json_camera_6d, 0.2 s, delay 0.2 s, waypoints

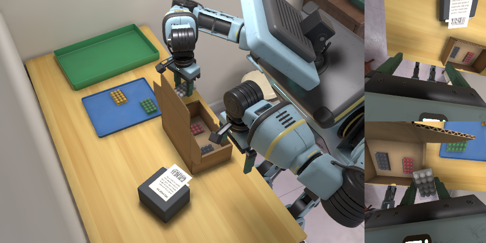R 5 -113 1336, 2 66 75, -70 -53 48, 45. L 144 85 1051, 1 66 75, -46 -66 59, 110. Base. Camera 1086, -1 -66 -75
{"right": {"position": [0.005, -0.113, 1.336], "rotation": [-0.714, 0.536, -0.451, -0.700, -0.531, 0.478], "gripper": 0.045}, "left": {"position": [0.144, 0.085, 1.051], "rotation": [-0.887, 0.354, -0.297, -0.462, -0.663, 0.589], "gripper": 0.110}, "base": [0.000, 0.000, 0.000]}

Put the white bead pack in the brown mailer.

{"right": {"position": [0.038, -0.047, 1.315], "rotation": [-0.894, 0.351, -0.278, -0.447, -0.667, 0.597], "gripper": 0.037}, "left": {"position": [0.144, 0.085, 1.051], "rotation": [-0.887, 0.354, -0.297, -0.462, -0.664, 0.588], "gripper": 0.110}, "base": [0.000, 0.000, 0.000]}
